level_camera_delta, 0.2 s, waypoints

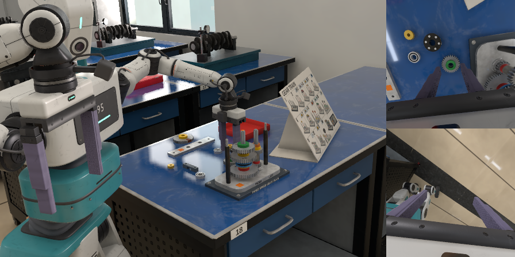R -220 333 675, 0 100 0, -34 0 -94, 128. L 99 673 1593, 0 100 0, 67 0 -74, 55. Base. Camera 731, -2 34 94, 100 6 0

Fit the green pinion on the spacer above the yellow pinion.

R500500500 L501506500500500500489 B500500500
